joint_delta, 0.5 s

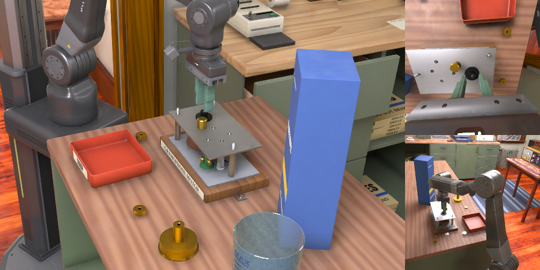R joints -5 29 72 0 79 -64, 574 -21 146, 0 0 -100, -93 37 0, 29. Torso joints 482. Base. Camera 1363 -1047 850, -52 68 -52, 78 63 3

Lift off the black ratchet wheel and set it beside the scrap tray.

R500510520500470500500
